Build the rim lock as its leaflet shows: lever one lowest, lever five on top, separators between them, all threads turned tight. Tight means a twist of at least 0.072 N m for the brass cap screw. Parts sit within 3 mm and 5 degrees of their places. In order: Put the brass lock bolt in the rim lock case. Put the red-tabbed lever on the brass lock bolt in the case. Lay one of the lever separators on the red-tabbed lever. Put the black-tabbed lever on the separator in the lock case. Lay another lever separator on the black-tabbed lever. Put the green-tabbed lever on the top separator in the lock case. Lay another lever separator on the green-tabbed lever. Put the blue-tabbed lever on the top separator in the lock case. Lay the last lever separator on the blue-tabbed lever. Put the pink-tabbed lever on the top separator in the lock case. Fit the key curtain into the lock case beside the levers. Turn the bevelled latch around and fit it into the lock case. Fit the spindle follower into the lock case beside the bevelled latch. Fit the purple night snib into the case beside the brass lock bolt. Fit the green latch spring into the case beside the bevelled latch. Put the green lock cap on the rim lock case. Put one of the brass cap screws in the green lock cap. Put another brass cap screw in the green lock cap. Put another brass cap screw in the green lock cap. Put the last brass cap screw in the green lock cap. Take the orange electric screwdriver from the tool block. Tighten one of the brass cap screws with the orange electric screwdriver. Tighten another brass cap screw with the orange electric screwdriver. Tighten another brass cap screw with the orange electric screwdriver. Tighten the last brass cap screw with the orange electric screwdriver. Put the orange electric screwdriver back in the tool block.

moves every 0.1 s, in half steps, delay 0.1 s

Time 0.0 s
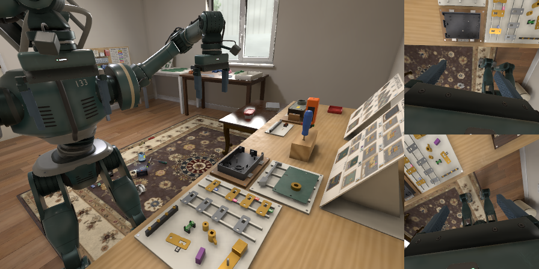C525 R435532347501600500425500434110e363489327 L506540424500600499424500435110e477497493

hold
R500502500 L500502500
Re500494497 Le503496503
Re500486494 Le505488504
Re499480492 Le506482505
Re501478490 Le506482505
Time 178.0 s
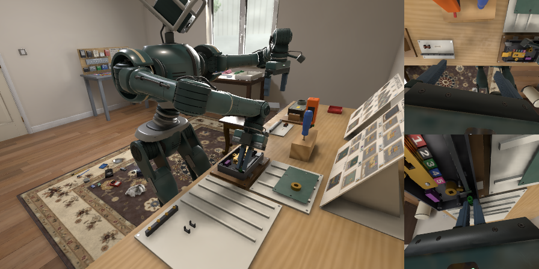C525 R529602399468585458580500440010e491530378 L575551469500600500423500437110e581523539

R500510500
R499510502
R499510502
R500510500
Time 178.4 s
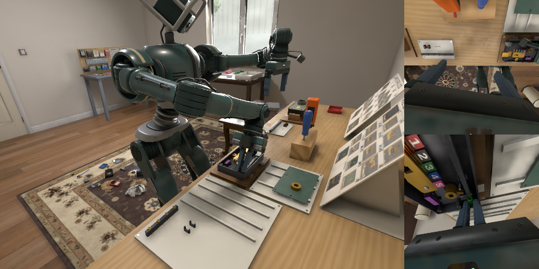C525 R529604399468585458580500440010e491531378 L575551469500600500423500437110e581523539

R500512500
R500510500
R500508500
hold
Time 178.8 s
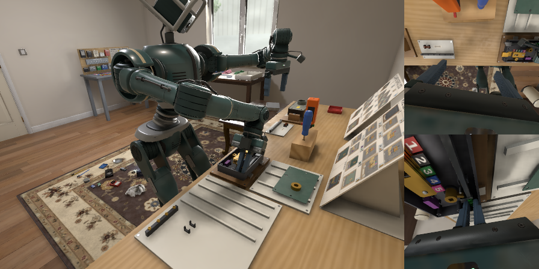C525 R529606399468585458580500440010e492532378 L575551469500600500423500437110e581523539

hold
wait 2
R500500500500500500510
R500500500500500500504
R500498500
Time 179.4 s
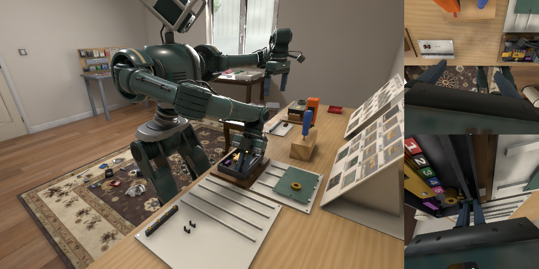C525 R529606399468585458580500440012e492533378 L575551469500600500423500437110e581523539

R500488500
R500474500
R500462500
R504456498500498500500e504456498
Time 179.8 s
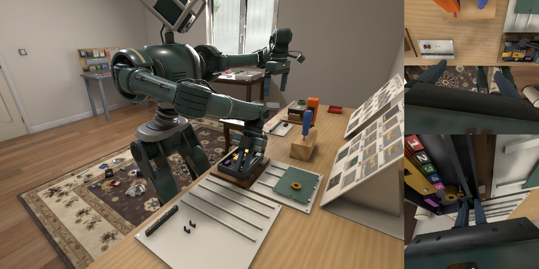C525 R529604399468585458580500440013e491531378 L575551469500600500423500437110e581523539

R525464487503480500500e506448502
R544474477504458498500e502460501
R547486477507434498500e492466493
R537500485510416498524
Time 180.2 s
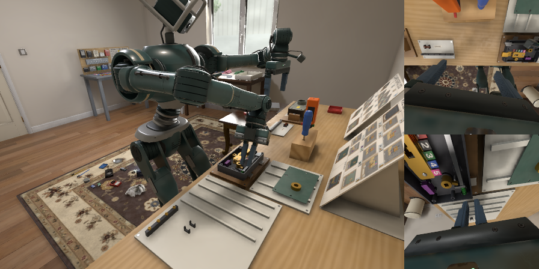C525 R534596397476586455588500452014e492522378 L575551469500600500423500437110e581523539

R533500489510408498500
R530500489511408499500
R531500492511408502500
R528502495512408505500
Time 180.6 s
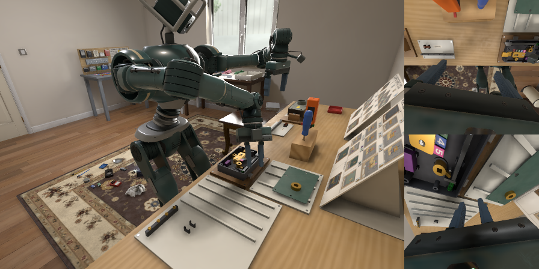C525 R542596394506589456599500514033e486518372 L575551469500600500423500437110e581523539

R527502497512406505500e454488468
R527500497510406506500e456486472
R525500498509406508500
R524500497506406508500
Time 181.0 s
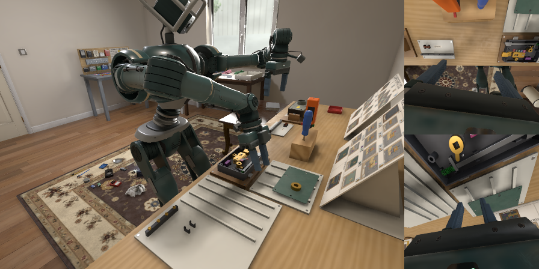C525 R547596393527593475568500573038e477516366 L575551469500600500423500437110e581523539

R521502497505406510500
R518502497502406510500
R518500497501406511500
R517500496498406511500
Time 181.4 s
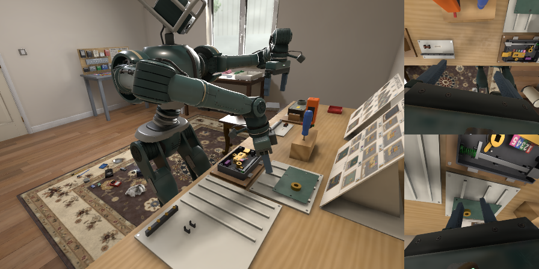C525 R552596392530595498508500600038e472518363 L575551469500600500423500437110e581523539

R518500495496404510500
R517500493495406509500e527516515
R515500492493406508500e537512522
R515500492492406506500
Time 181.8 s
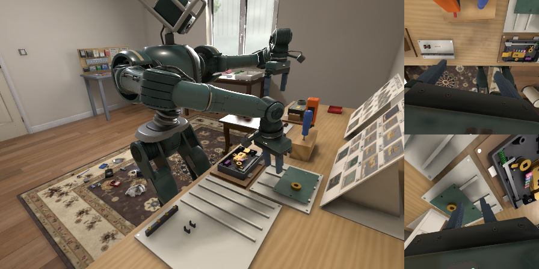C525 R555596391518598512443500582038e476522365 L575551469500600500423500437110e581523539

R516502490490404505500
R516502488490404505500
R517500486489406504500
R517498486489406501500
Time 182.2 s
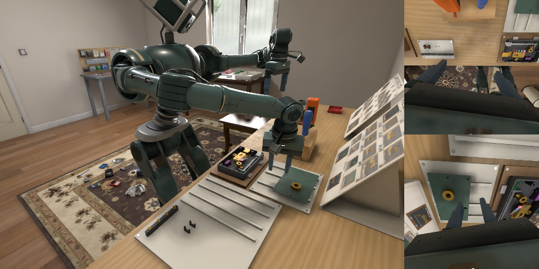C525 R559597389504599514404500528038e484525371 L575551469500600500423500437110e581523539

R519500487489406498500
R520502486488406495500
R520504486490406494500
R520504486490412494500
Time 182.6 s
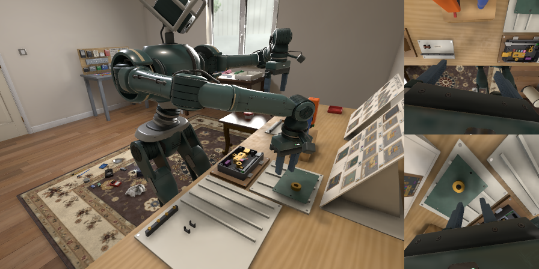C525 R563597386498600506408500461038e491526376 L575551469500600500423500437110e581523539

R527510484494436495500
R533518484497464497500
R530520484498486499500
R523516488
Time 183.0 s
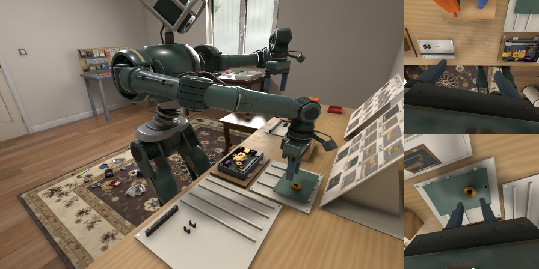C525 R568599383499600501436500423038e495529381 L575551469500600500423500437110e581523539

R514510493
R505508497
hold
hold
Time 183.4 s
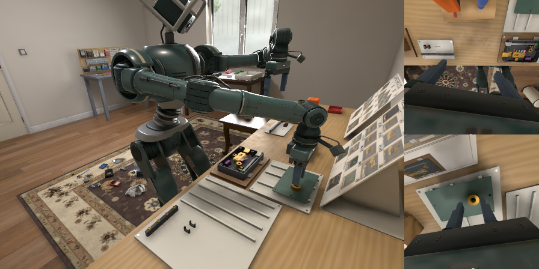C525 R571601381500600500437500422038e498531386 L575551469500600500423500437110e581523539

hold
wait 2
R498510499
R494522498
R494530498500498500500
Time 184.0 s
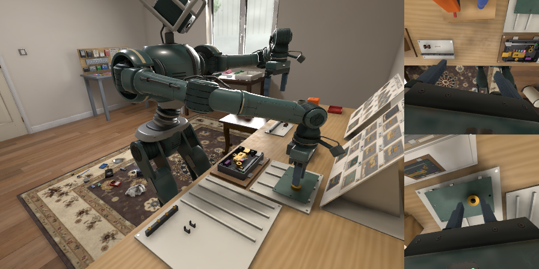C525 R571602381500600500437500422038e498531386 L575551469500600500423500437110e581523539

R497526500
R500518500
R500510500
hold
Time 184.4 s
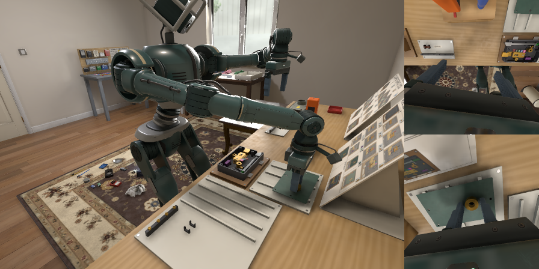C525 R570607381500600500438500422038e498534386 L575551469500600500423500437110e581523539

R500502500
hold
R500500500500500500462
hold
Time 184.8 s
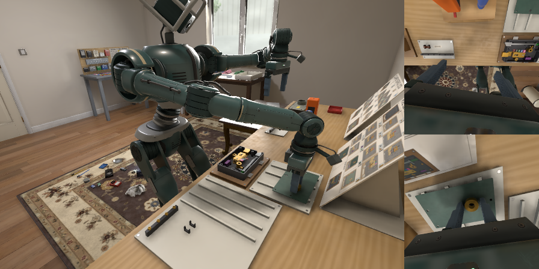C525 R570608381500600500438500422037e498535386 L575551469500600500423500437110e581523539

hold
hold
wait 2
R500492500
R500482500
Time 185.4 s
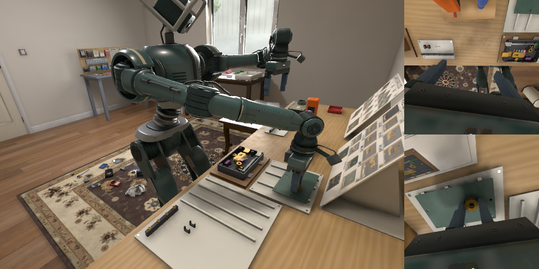C525 R570608381500600500438500422029e498535386 L575551469500600500423500437110e581523539

R500472500
R496464505
R476456521
R450452539
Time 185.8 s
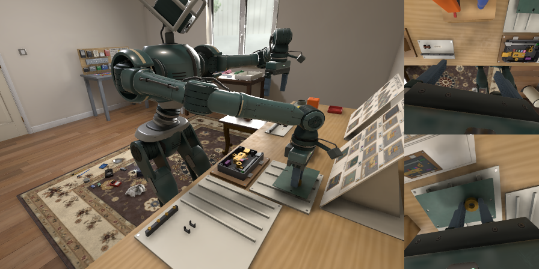C525 R570602381500600500438500422029e497532384 L575551469500600500423500437110e581523539

R430466550e446456437
R420486558e448464450
R418498564502498501500
R419498562
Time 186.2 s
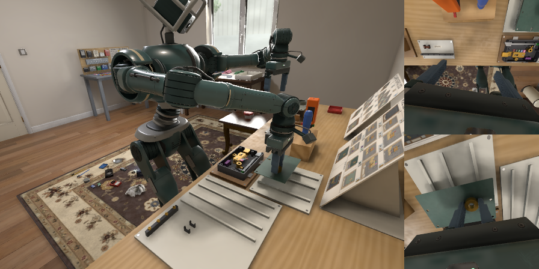C525 R555597392501600499438500422029e486523373 L575551469500600500423500437110e581523539

R419500562502498501500
R421500561502498501500
R429504555
R441506547
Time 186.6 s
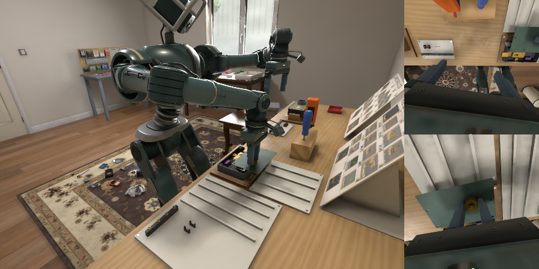C525 R539597405500600500439500421029e479520367 L575551469500600500423500437110e581523539

R457506534
R473506522
R485504511
R492502506
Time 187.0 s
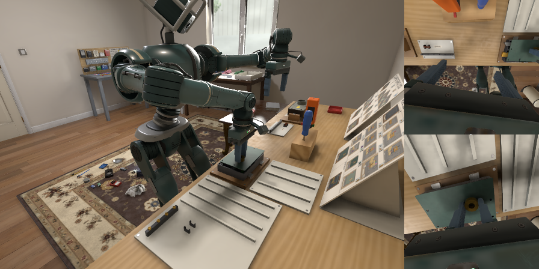C525 R531599411500600500439500421029e476520365 L575551469500600500423500437110e581523539

hold
hold
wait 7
R500500503
R500502506503498500500
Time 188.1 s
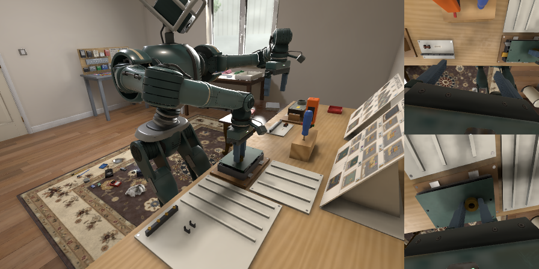C525 R530599412500600500439500421029e476521365 L575551469500600500423500437110e581523539

R500504506
R500506503503500500500
R499508502
R499508502
